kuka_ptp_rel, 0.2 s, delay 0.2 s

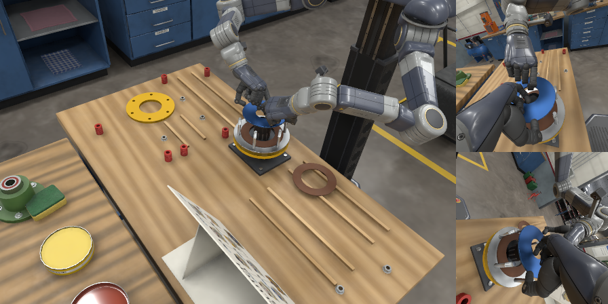R joints 27 78 -76 73 108 -73 -83, 528 -12 171, 28 18 -94, -47 88 4, 22, tips 16 22 107, 17 73 109, 6 46 63, -10 43 56, -22 42 51. L joints 39 69 -69 82 97 -78 -19, 491 78 169, -29 -18 -94, -48 88 -2, 22, tips 16 -22 107, 17 -73 109, 6 -45 63, -10 -43 56, -22 -41 51. Torso joints 622. Base. Camera 1196 664 896, -47 -54 -70, -78 62 4

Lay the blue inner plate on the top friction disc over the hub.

R: PTP_REL {A1 -0.43, A2 -0.14, A3 0.03, A4 -1.20, A5 0.49, A6 -0.82, A7 -0.37}
R: GRIP(7.1)
L: PTP_REL {A1 -0.30, A2 -0.32, A3 0.01, A4 -0.74, A5 0.36, A6 -0.17, A7 -0.16}
L: GRIP(6.9)
